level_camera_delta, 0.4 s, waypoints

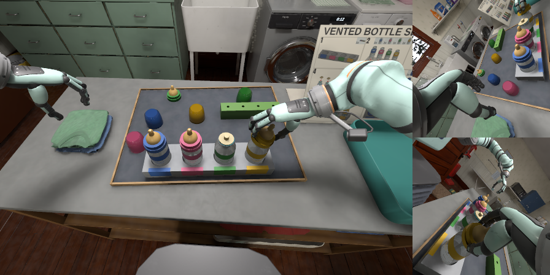R 141 343 257, -26 96 2, -96 -27 7, 44, tips 12 11 104, 18 67 105, 3 68 105. L -303 278 287, 0 100 0, -63 0 -78, 46, tips 12 -10 105, 18 -68 105, 3 -69 105. Base. Head 3 45. Camera 492, -1 81 59, 100 1 0

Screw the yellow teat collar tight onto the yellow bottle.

R494502500499501483486t501515498i499488498m501495499 L500500500t500501500i500500500m500499500 B501500500
